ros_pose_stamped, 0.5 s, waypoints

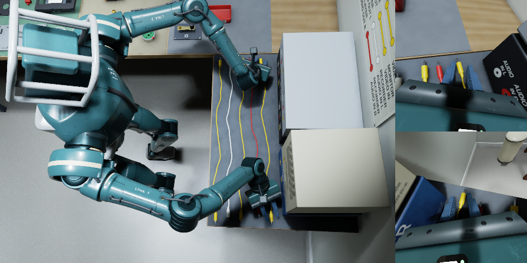R 608 -300 17, 34 -68 -65, -90 -44 0, 27. L 580 302 18, 28 71 -64, 93 -37 0, 27. Base. Camera 482 -385 1239, -11 30 -95, 99 4 -10
right_pose: {position: {x: 0.6080, y: -0.2998, z: 0.0171}, orientation: {x: 0.771, y: -0.478, z: 0.356, w: 0.222}}
right_gripper: {position: 0.0267}
left_pose: {position: {x: 0.5801, y: 0.3020, z: 0.0177}, orientation: {x: -0.749, y: -0.511, z: -0.351, w: 0.236}}
left_gripper: {position: 0.0266}
base: {forward: 0.0000, left: 0.0000, turn_left: 0.000}

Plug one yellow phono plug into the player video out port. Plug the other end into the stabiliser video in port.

right_pose: {position: {x: 0.6085, y: -0.3006, z: 0.0171}, orientation: {x: 0.771, y: -0.478, z: 0.356, w: 0.222}}
right_gripper: {position: 0.0000}
left_pose: {position: {x: 0.5801, y: 0.3020, z: 0.0178}, orientation: {x: -0.749, y: -0.511, z: -0.351, w: 0.236}}
left_gripper: {position: 0.0000}
base: {forward: -0.0001, left: 0.0000, turn_left: 0.000}
